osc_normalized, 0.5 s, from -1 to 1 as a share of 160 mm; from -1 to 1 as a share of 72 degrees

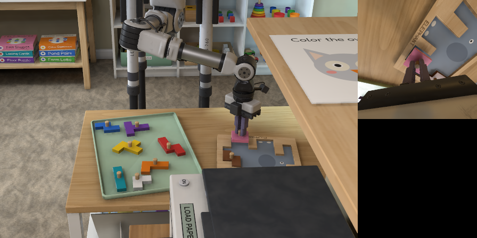R 680 262 63, 0 1 -100, 68 73 1, 12. Base. Camera 2071 99 903, -87 -2 -50, -3 100 1

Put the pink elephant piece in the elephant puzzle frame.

[0.003, 0.001, -0.067, 0.000, 0.000, 0.003, 1.00, 0.000, 0.000, 0.000]
